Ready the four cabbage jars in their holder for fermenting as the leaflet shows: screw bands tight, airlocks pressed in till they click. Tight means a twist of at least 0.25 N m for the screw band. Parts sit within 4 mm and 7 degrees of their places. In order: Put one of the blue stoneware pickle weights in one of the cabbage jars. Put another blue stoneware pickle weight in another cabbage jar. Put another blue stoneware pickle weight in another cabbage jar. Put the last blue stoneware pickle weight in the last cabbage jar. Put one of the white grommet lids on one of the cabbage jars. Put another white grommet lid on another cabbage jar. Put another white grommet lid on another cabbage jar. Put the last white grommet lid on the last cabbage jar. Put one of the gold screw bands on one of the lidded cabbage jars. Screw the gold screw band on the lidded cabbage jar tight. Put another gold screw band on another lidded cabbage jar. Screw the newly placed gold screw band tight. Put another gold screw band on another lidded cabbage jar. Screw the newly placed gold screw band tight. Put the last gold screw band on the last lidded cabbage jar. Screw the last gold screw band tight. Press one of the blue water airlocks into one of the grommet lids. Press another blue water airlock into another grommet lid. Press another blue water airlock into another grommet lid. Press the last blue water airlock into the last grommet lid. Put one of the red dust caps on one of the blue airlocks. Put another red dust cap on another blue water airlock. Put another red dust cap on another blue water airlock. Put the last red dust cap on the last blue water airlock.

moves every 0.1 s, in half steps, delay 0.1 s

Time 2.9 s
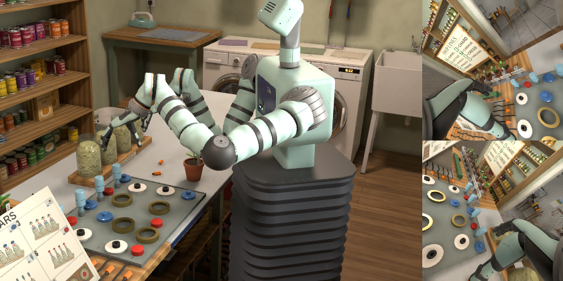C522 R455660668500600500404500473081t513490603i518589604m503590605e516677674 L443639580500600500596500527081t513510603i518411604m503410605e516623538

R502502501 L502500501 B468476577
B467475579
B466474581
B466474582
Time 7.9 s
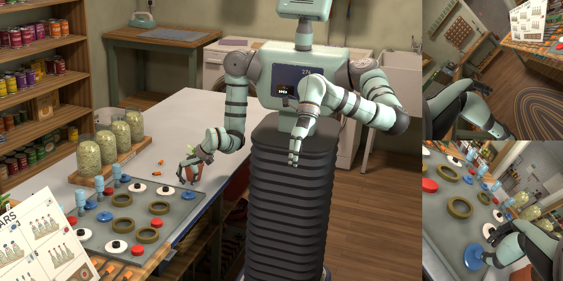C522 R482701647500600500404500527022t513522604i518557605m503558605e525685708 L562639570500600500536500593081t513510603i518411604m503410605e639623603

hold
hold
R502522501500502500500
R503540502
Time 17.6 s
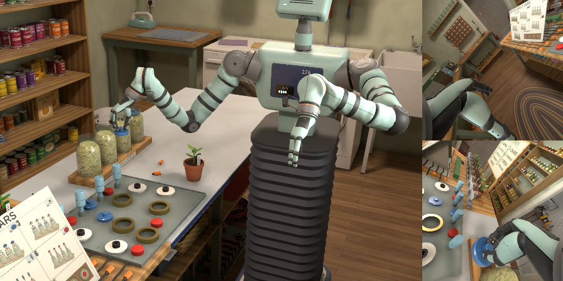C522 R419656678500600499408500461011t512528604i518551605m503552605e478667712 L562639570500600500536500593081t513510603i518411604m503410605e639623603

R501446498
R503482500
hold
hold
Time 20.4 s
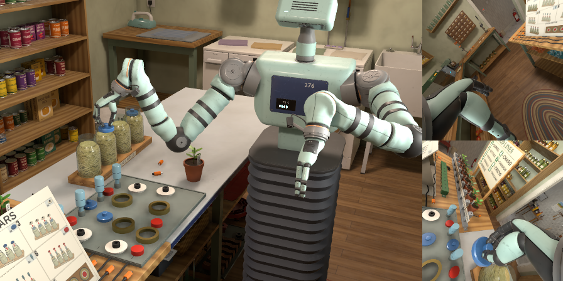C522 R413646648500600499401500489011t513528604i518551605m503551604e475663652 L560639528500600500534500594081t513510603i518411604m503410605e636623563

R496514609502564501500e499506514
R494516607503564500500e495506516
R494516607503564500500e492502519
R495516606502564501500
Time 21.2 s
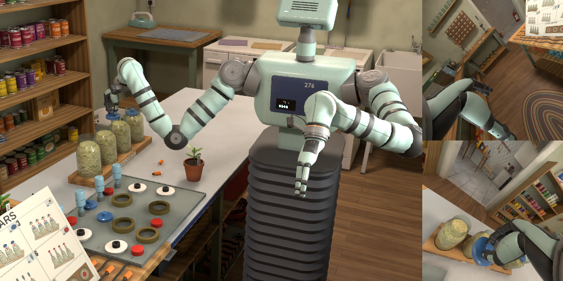C522 R409652695501600499434501575011t513528604i518551605m503551604e470664664 L560639528500600500534500594081t513510603i518411604m503410605e636623563

R494520607503564502500e481492556
R494522607503564502500e478486554
R494524607502564501500e476480553
R493526606502564501500e473472553
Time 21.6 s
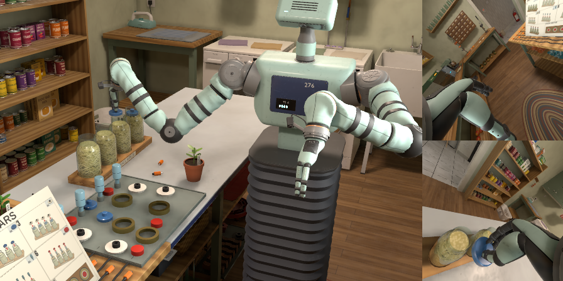C522 R407657719500600499476501597011t513528604i518551605m503551604e465660676 L560639528500600500534500594081t513510603i518411604m503410605e636624563

R493530602503562500500e475468554
R497534584503550500500
R498534557503534502500
R500520528503518502500
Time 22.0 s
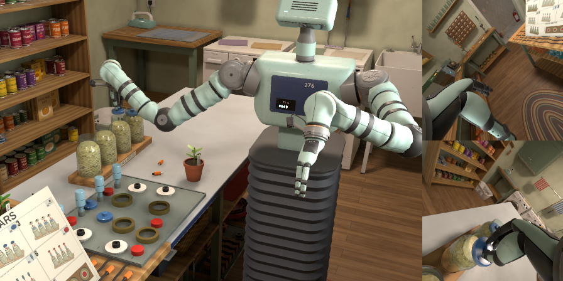C522 R405665740501600500519500598011t513528604i518551605m503551604e460655685 L560639528500600500534500594081t513510603i518411604m503410605e637623563

R501506508
hold
hold
R500504497
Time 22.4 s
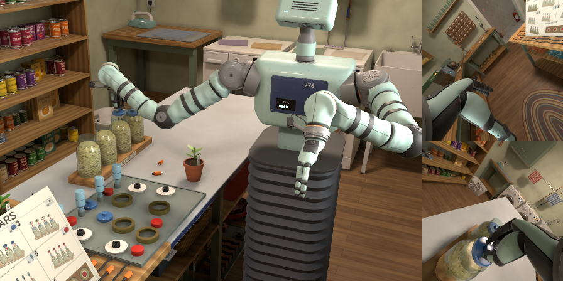C522 R405666741500600500522500598011t513528604i518551605m503551604e460654686 L560639528500600500534500594081t513510603i518411604m503410605e637623563

R498510496
R500518497
R501526498
R501532498
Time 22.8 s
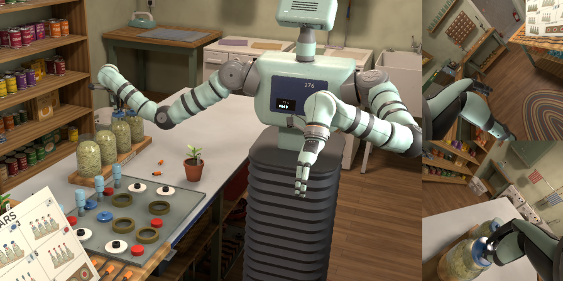C522 R405669740500600501522499598011t513528604i518551605m503551604e461656686 L560639528500600500534500594081t513510603i518411604m503410605e636623563

R501530498
R503522500
R503512500t501507498i499494498
R502506497t500502500i500498500m500499500
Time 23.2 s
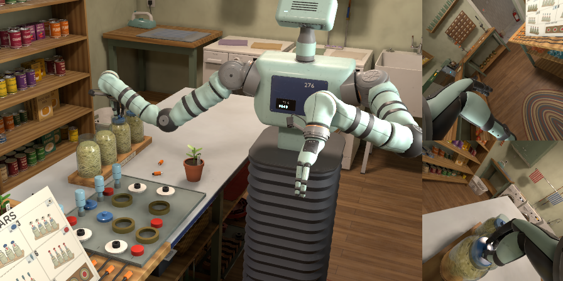C522 R405675740500600501522499598011t513528604i518551605m503551604e463658686 L560639528500600500534500594081t513510603i518411604m503410605e636623563

Rt500499500i500501500m500501500
Rt500499500i500501500m500502500
R501500498t500499500i500502500m500502500
Rt500498500i500502500m500503500
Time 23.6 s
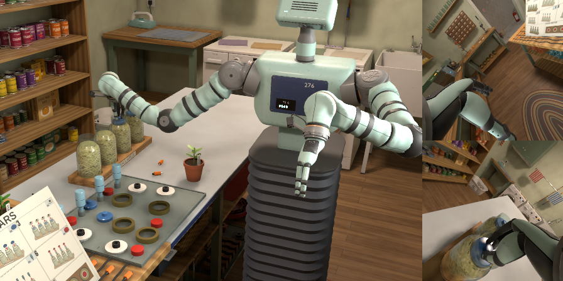C522 R405675740500600501522499598014t512526605i518553605m503552604e463658686 L560639528500600500534500594081t513510603i518411604m503410605e636623563

hold
R502494497
R501468488500496500500m500502500
R502444471500490500500t500498500i500502500m500502500
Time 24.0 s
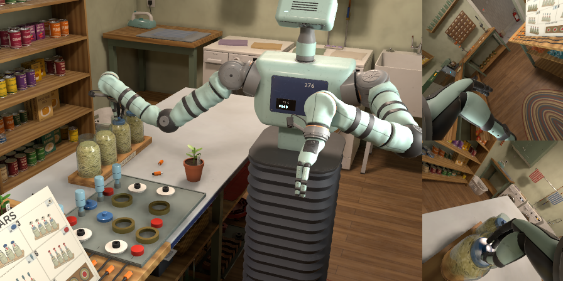C522 R405674740500600501521499598018t512524605i518554605m503555604e462657685 L560639528500600500534500594081t513510603i518411604m503410605e636623563

R506452428500476500500t500497500i500503500e505508455
R508472387500462500500m500502501e524528435
R510490368498454499500e534534425
R511500363498452499500e540534427
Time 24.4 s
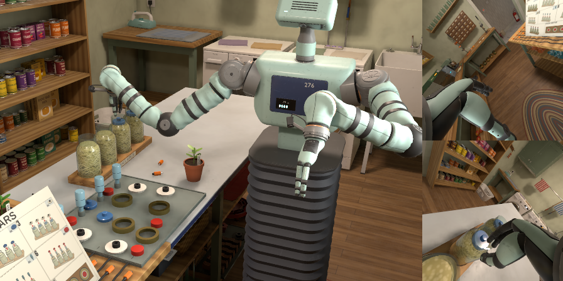C522 R406665722499600501500499600023t512521605i518557605m503557605e466662672 L560639528500600500534500594081t513510603i518411604m503410605e636623563

R509508362498454499500e543530432
R509514362498454499500t501500500e546526439
R510518365498454499500e548524446
R510522365497452498500e547520453
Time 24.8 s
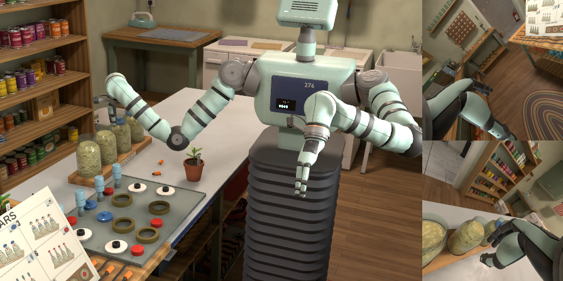C522 R408666692499600501465499594024t512521605i518557605m503557605e477668659 L560639528500600500534500594081t513510603i518411604m503410605e636623563

R510524365497452498500e545518459
R510526365498454499500e544516466
R510532365498454499500e541514474
R511534366498454499500e535512482
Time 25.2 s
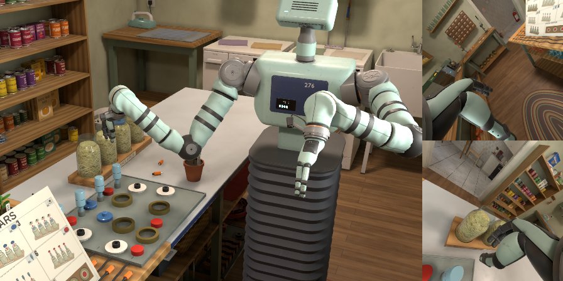C522 R410671663500600501435499576024t513521605i518557605m503557605e486672652 L560639528500600500534500594081t513510603i518411604m503410605e636623563

R511540366497454500500
R510544368497454500500
R510550371498454499500
R509556375497456500500e506506505
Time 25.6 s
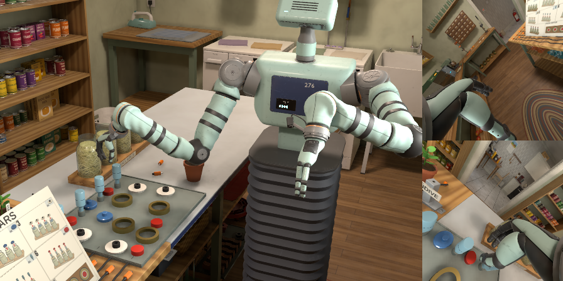C522 R413679634500600501413500549024t513521605i518557605m503557605e492673649 L560639528500600500534500594081t513510603i518411604m503410605e636623563

R510568383496458499500e499506514
R509580398496464499500
R506580431497476500500
R506570464497486500500
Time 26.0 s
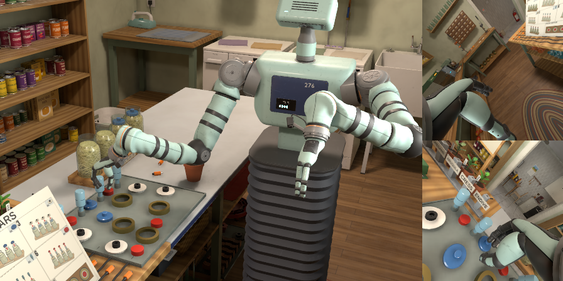C522 R414694611500600501403500523024t513521605i518557605m503557605e491674652 L560639528500600500534500594081t513510603i518411604m503410605e636623563

R504544485
hold
R502504501
hold
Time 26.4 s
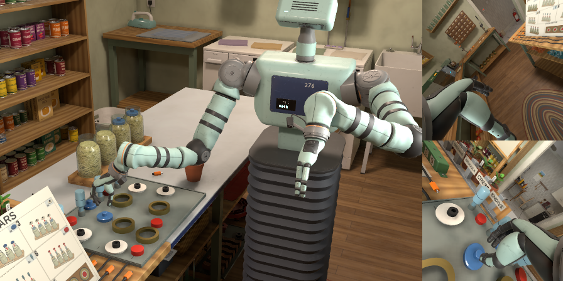C522 R415701607500600500402500519024t513521605i518557605m503557605e491675653 L560639528500600500534500594081t513510603i518411604m503410605e636623563

R502506501
R502522501
R502540504
R502542504502498501500
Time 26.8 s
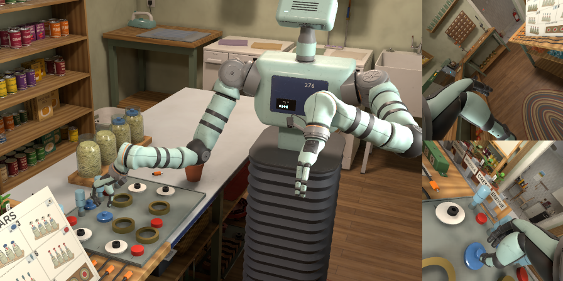C522 R415705608500600499402501519024t513521605i518557605m503557605e491675655 L560639528500600500534500594081t513510603i518411604m503410605e636623563

R502534501t500504500i500497500m500497500
R503522500t500506500i500495500m500495500
R503512500i500495500
Rt500505500i500495500m500495500
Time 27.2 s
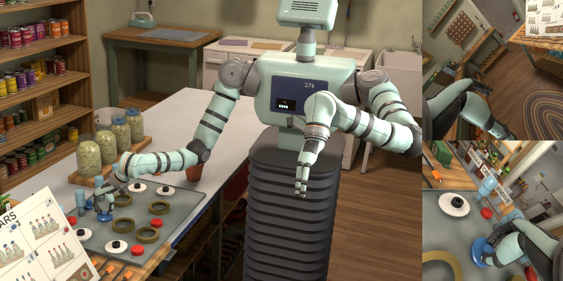C522 R415711608500600500402500518017t513525605i518554605m503554605e491676656 L560639528500600500534500594081t513510603i518411604m503410605e636623563

Rt500502500i500499500m501500500
Rt500506498i500497499m501499499
Rt501510497i500495498m500499499
R500498500t501509497
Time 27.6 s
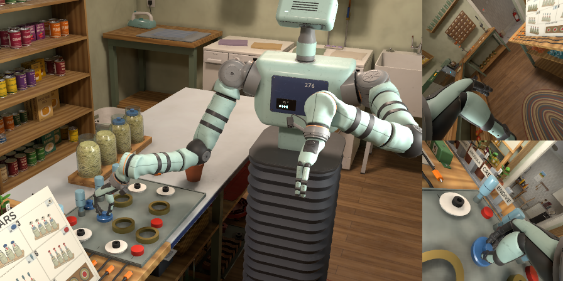C522 R415711608500600500402500518013t513527605i518553605m504552605e491676656 L560639528500600500534500594081t513510603i518411604m503410605e636623563

R499468504500502500500t501507498i499494498m500498499
R500432513500504500500e497496490
R497408536500512500500m500497499e497494488
R490398561500520500500t501508498i500493498
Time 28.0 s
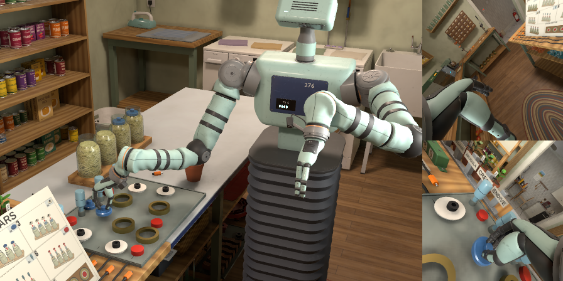C522 R414701611500600500402500521012t513528604i517553605m504552604e491675654 L560639528500600500534500594081t513510603i518411604m503410605e636623563

R487404581500526500500t501509497
R484414597501530498500t501510497i500492498
R484426607503532500500
R483432612503534500500e473484499
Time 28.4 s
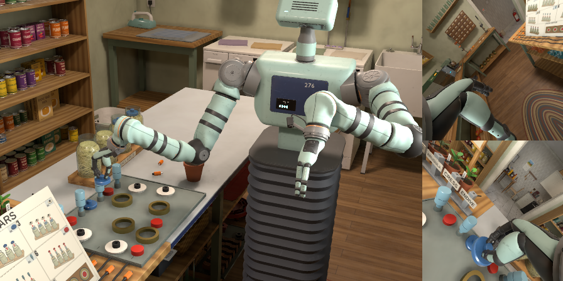C522 R411681629500600499408501540011t513528604i518552605m503551605e489673651 L560639528500600500534500594081t513510603i518411604m503410605e636623563

R481440618503536500500
R481446620503538500500
R482452623503538500500
R482456623502538501500e451476523
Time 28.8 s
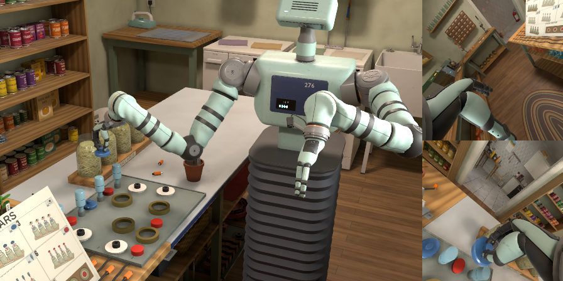C522 R406668655500600499422501563011t513528604i518552605m503551605e481668652 L560639528500600500534500594081t513510603i518411604m503410605e636623563

R481462625502540501500e448474533
R479466626503540500500e448472540
R480474629503540500500e450470550
R480482629502540501500e454472558
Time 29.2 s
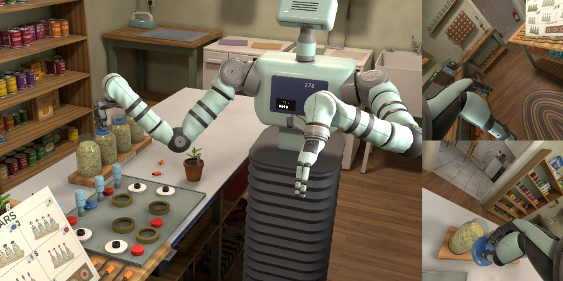C522 R401660682500600499444501583011t513528604i518552605m503551605e470662660 L560639528500600500534500594081t513510603i518411604m503410605e636623563

R480496629502540501500e461476566
R483514619502536501500e471484569
R489534585502526501500
R493546548502514501500
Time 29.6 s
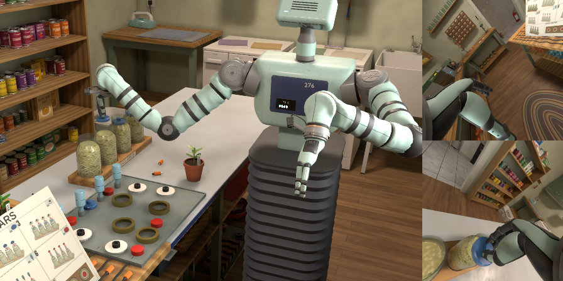C522 R396661709501600499468501595011t513528604i518552605m503551605e464659673 L560639528500600500534500594081t513510603i518411604m503410605e637624563

R500532520502506501500
R502510504
hold
hold
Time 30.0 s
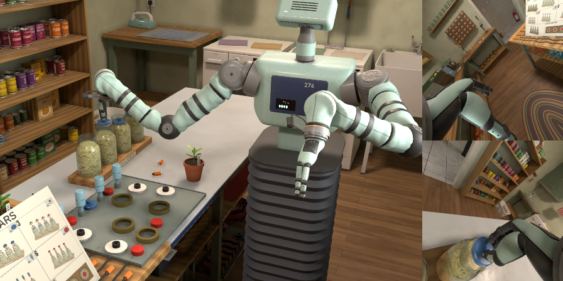C522 R395666713500600500473500596011t513528604i518552605m503551605e465660676 L560639528500600500534500594081t513510603i518411604m503410605e637623563

R501504496502500504500
R501510493505500507500
R502520494
R504528498
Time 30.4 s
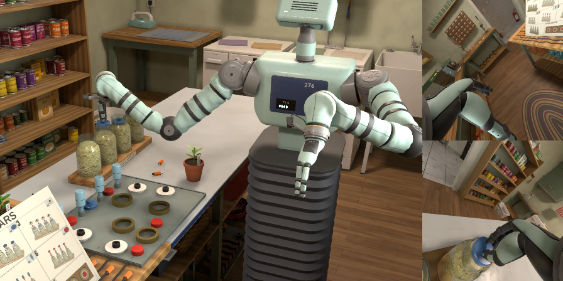C522 R395669712498600502473497596011t513528604i518552605m503551605e467663676 L560639528500600500534500594081t513510603i518411604m503410605e636623563

R503530500
R501530498t500509497i499492497m501497499
R501522498
R503512500t500507498i499494498m500498499
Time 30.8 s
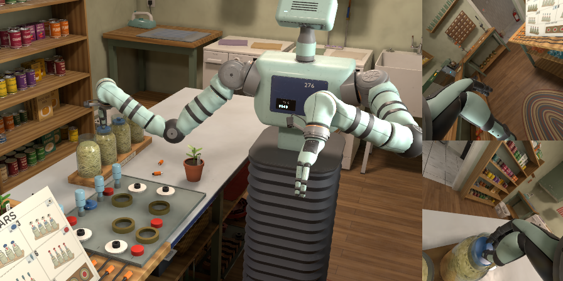C522 R395675712498600502473498596011t512528604i518552605m504551605e469665677 L560639528500600500534500594081t513510603i518411604m503410605e636623563

Rt500503500i500498500m500499500
R502502497t501500500i501501500m499501500
Rt501499500i501502500m500502500
Rt501499500i500502500m500503500
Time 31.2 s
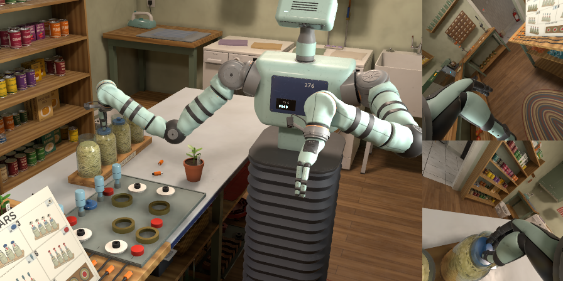C522 R395675712498600502473498596014t513526605i518553605m503552605e469665677 L560639528500600500534500594081t513510603i518411604m503410605e636623563

Rt500498500i500503500m500503500
Rm500503500
R501496498
R502470491500498500500m500503500
R502446478500496500500t500498500i500502500m500503501e485482483
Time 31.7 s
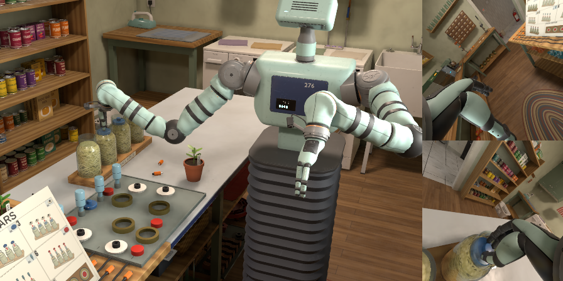C522 R395674711498600502472498596018t513524605i518556605m503555604e468664675 L560639528500600500534500594081t513510603i518411604m503410605e636623563

R503450438500486500500t500497500e492486465
R502464400500478500500e503494444
R503478380500474500500m500501500e511498437
R504492373501472498500t500499500e516500438
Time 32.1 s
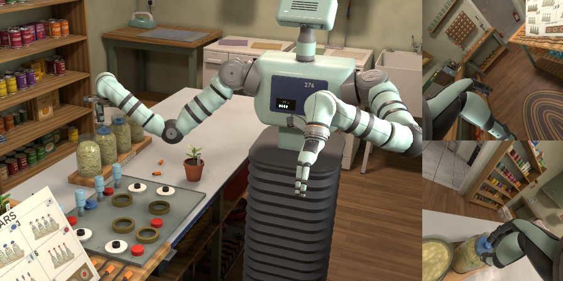C522 R396664696497600502461497592023t513522605i518558605m503557605e469663665 L560639528500600500534500594081t513510603i518411604m503410605e636623563

R502502374500472497500e519502444
R503510377498474499500e521502448
R503520377498474499500e523502455
R504528376498472499500e524502460
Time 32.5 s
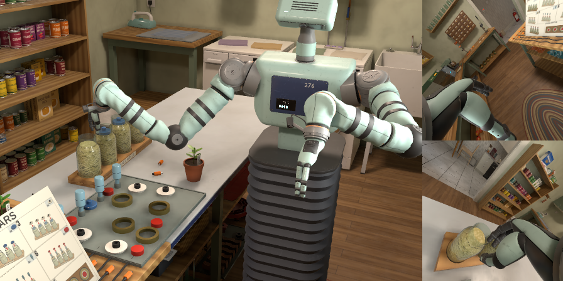C522 R396665668498600502443497582023t513522605i518558605m503557605e473663654 L560639528500600500534500594081t513510603i518411604m503410605e636623563

R503538380498472499500e523506467
R504550386498474499500e520508478
R503566396498478499500e520510488
R503580406497480500500e518510496
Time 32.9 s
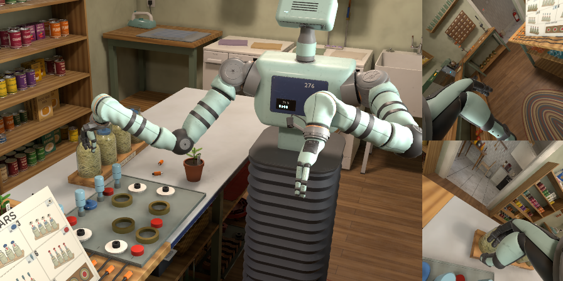C522 R397674642499600502428498569023t513521605i518558605m503557605e478664648 L560639528500600500534500594081t513510603i518411604m503410605e636623563

R503596426497482500500e514514508
R504604447496488499500e509516515
R502594471497492498500
R503572490
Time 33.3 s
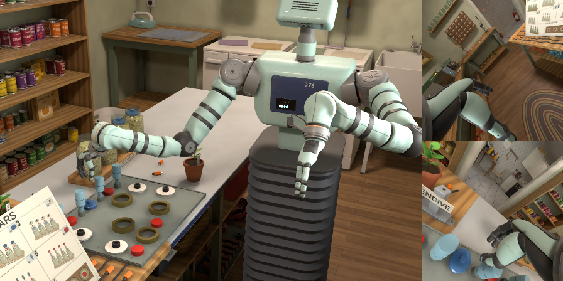C522 R397694628500600501421499561023t513521605i518558605m503557605e480667650 L560639528500600500534500594081t513510603i518411604m503410605e636623563

R503540500
R502514501
hold
hold
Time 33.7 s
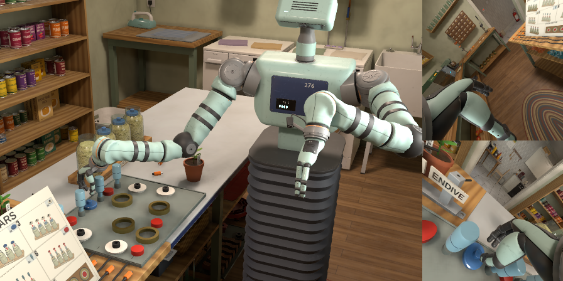C522 R397701627500600500420500560023t513521605i518558605m503557605e480668652 L560639528500600500534500594081t513510603i518411604m503410605e636623563

R502522501
R502542501499500502500
R502544501
R503536502t500503500i499497500m500498500
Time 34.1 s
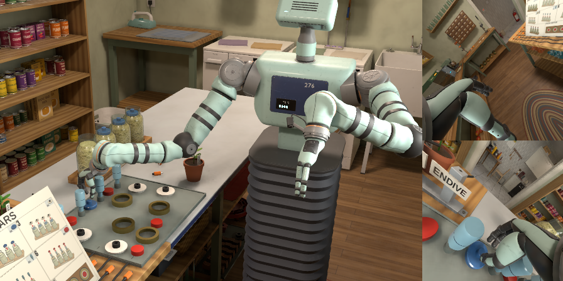C522 R397707627500600500420500560023t513521605i518558605m503557605e480668653 L560639528500600500534500594081t513510603i518411604m503410605e636623563

R503522500t500506500i499494500m500495500
R501510498
R503504500t500505500i500494500m500495500
Rt500501500i500497500
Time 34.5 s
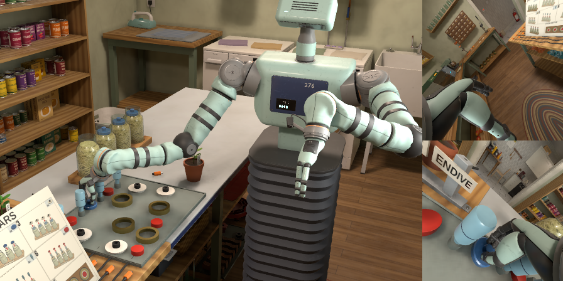C522 R398711627499600500420500560015t512525605i517553606m503553605e480669654 L560639528500600500534500594081t513510603i518411604m503410605e636623563

Rt500505499i500497499m500500499
Rt501509497i500495498m500500499
R500498500t501512496i500493497m500499499
R500464500
